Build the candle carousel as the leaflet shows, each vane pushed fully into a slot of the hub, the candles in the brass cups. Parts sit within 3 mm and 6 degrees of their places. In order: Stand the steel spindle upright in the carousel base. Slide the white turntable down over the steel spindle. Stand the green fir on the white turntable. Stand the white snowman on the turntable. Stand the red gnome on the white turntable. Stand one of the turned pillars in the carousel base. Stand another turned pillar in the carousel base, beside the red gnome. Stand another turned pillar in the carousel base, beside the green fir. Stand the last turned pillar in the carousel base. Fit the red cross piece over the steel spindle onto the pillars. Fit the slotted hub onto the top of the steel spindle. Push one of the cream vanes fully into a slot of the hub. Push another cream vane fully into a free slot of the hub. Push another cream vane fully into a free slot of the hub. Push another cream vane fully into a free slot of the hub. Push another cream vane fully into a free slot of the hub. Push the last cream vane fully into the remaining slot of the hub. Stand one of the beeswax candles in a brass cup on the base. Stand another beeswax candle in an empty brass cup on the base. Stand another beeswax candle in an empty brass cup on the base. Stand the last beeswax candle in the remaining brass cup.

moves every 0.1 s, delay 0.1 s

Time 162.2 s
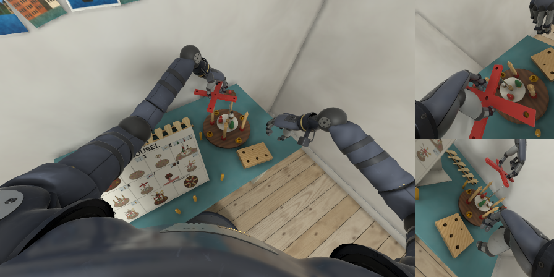C558 R571639340503600505429499570030t515525624i524569625m507570626r491540565l479539560e621595251 L511623388500600500414499450045t515484624i524424625m506423625r490457556l478458551e446595315

L534500495
L523507497
L511511499
L504510500
L500507500
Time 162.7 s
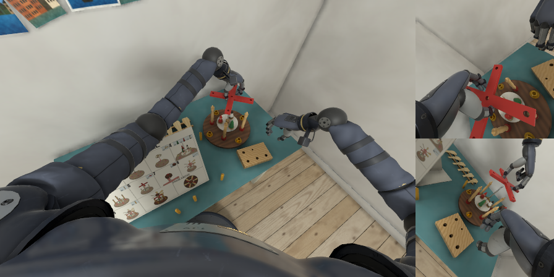C558 R571639340503600505429499570030t515525624i524569625m507570626r491540565l479539560e620595251 L528625385500600500414500450045t515484624i524424625m506424625r490457556l478458551e457593315

hold
hold
hold
L499499499
L499499499499500500500
L500501499
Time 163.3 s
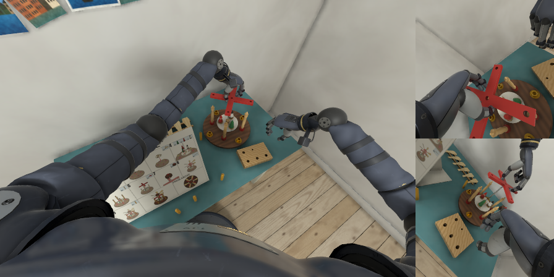C558 R571639340503600505429499570030t515525624i524569625m507570626r491540565l479539560e621595251 L528626385500600500414500450045t515484624i524424625m506424625r490457556l478458551e457593315

L500503500
L500505500
L500506500
L500512499
L500520499
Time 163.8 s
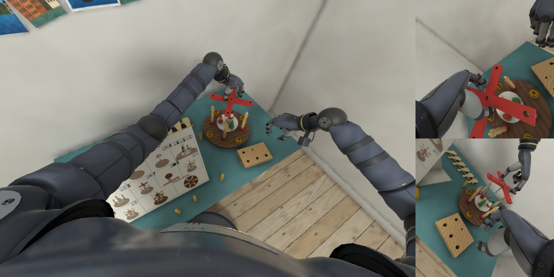C558 R571639340503600505429499570030t515525624i524569625m507570626r491540565l479539560e621595251 L528628385500600499414499450045t515484624i524424625m506424625r490457556l478458551e457594315

L500523500
L500522501
L500516500
L499511499
L499508500
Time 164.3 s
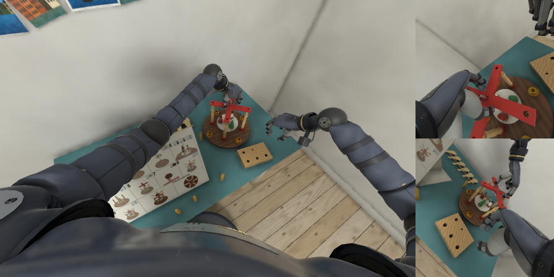C558 R571639340503600505429499570030t515525624i524569625m507570626r491540565l479539560e621595251 L528639385500600499413499450045t515484624i524424625m506424625r490457556l478458551e459596313

L499507500
L500503500
L500501500
hold
hold
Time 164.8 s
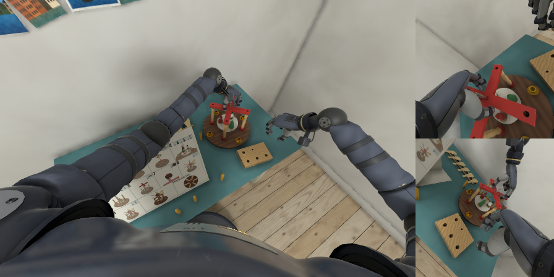C558 R571639340503600505429499570030t515525624i524569625m507570626r491540565l479539560e621595251 L528642385500600499414499450045t515484624i524424625m506424625r490457556l478458551e459597312

hold
hold
L500502500
L500505500
L500506500
L500506500
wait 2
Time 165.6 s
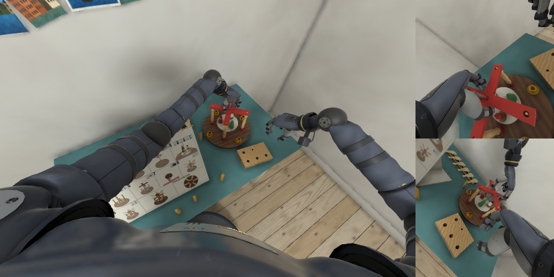C558 R571639340503600505429499570030t515525624i524569625m507570626r491540565l479539560e621595251 L528645385500600499413499450045t515484624i524424625m506424625r490457556l478458551e459597312

hold
Lt501487498i500506499m499507498
Lt500496500i500502500m500503500
Lt500501500i500499500m500499500
Lt500502500i500498500m500498500
Lt500503500i500496500m500496500
Lt500504500i500496500m500496500
Lt500509500i500491500m500491500r500502503l500502503
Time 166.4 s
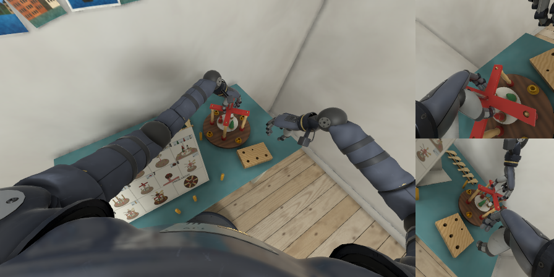C558 R571639340503600505429499570030t515525624i524569625m507570626r491540565l479539560e621595251 L528645385500600499414499450052t515487625i524420625m507420625r490457556l478458551e459597312

Lt500506500r500503504l500501503
Lr500502506l500501504
Li500499500m499499500
Ll501502504
Lr500500502
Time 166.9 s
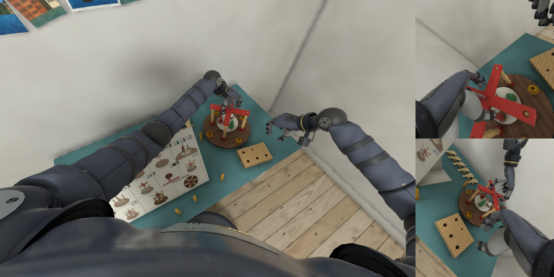C558 R571639340503600505429499570030t515525624i524569625m507570626r491540565l479539560e621595251 L528645385500600499414499450066t515494625i524412625m506412625r490460562l478459556e459597312

Lr500500502l501501503
Lr500500502
Lr500500502l500500501
hold
L500496500
L500491500
L500483500
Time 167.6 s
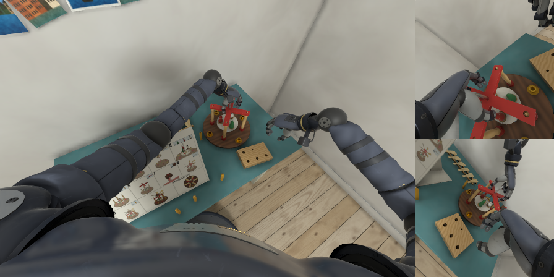C558 R571639340503600505429499570030t515525624i524569625m507570626r491540565l479539560e621595251 L528644385500600499414499450066t515494624i524413626m506413625r490460566l479461559e459597312

L500476500
L499471500
L499470500
L500470500
L500470500
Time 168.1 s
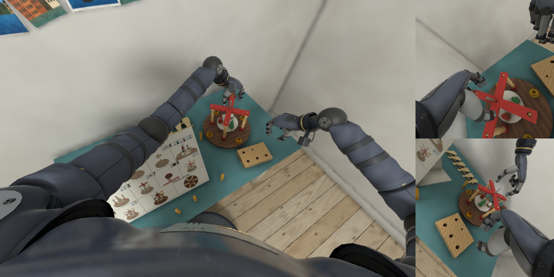C558 R571639340503600505429499570030t515525624i524569625m507570626r491540565l479539560e621595251 L528630386500600499414499450066t515494624i524413626m506413625r490460566l479461559e458595314

L500468500
L500466500
L500467500
L500471500
L500479500
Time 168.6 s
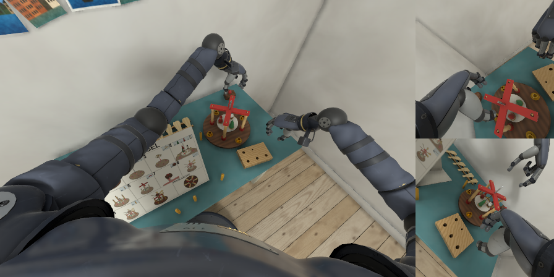C558 R571639340503600505429499570030t515525624i524569625m507570626r491540565l479539560e621595251 L528612386500600499414499450066t515494624i524413626m506413625r490460566l479461559e458589318

L500487500
hold
L500498500
hold
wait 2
B504500493
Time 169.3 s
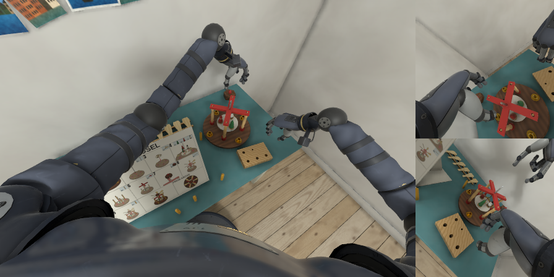C558 R571639340503600505429499570030t515525624i524569625m507570626r491540565l479539560e621595251 L528608386500600499414499450066t515494624i524413626m506413625r490460566l479461559e458586319

B510500480
R501500501 L502501501 B516499465
R503501501 B522499452
L504501501500501500500 B527499442
R502501500 B531498435
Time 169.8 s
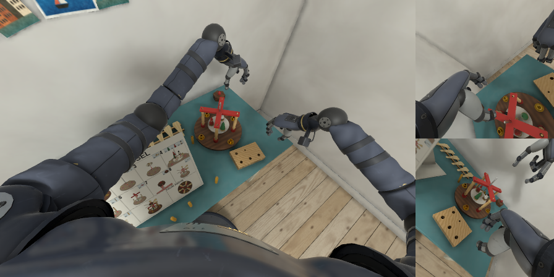C558 R572638340504600505429499570030t515525624i524569625m507570626r491540565l479539560e621595251 L528608386500600499414500450066t515494624i524413626m506413625r490460566l479461559e459586319

B533498429
L501500499 B534498428
B533498429
B531498433
B528498441
